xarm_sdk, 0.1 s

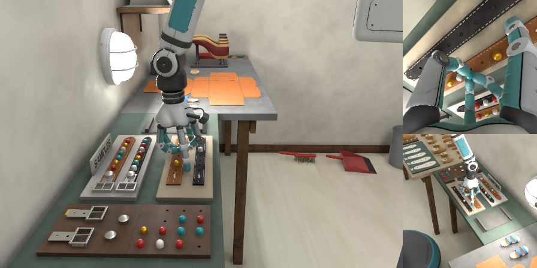R 567 73 18, -5 -3 -100, 91 41 -6, 9, tips 0 -13 132, 89 -29 146, 7 10 132, -8 10 132, -90 -29 145. Base. Camera 134 798 437, 41 -82 -40, -90 -44 -1
arm.set_servo_cartesian([566.8, 73.4, 18.0, -176.7, 0.1, 114.5])
arm.set_gripper_position(51)
arm.move_thumb(0.0, -12.7, 131.8)
arm.move_index(88.6, -29.2, 145.6)
arm.move_middle(7.3, 10.1, 131.8)
arm.move_ring(-7.8, 10.5, 132.0)
arm.move_little(-89.9, -29.1, 145.0)
base.move(0.0, 0.0, 0.0)

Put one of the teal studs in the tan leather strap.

arm.set_servo_cartesian([567.7, 74.3, 16.0, -176.7, 0.2, 114.5])
arm.set_gripper_position(0)
arm.move_thumb(0.0, -9.7, 129.8)
arm.move_index(89.2, -29.0, 145.3)
arm.move_middle(5.2, 8.1, 130.9)
arm.move_ring(-5.6, 7.4, 129.6)
arm.move_little(-88.9, -29.1, 145.0)
base.move(-0.1, -0.2, 0.0)
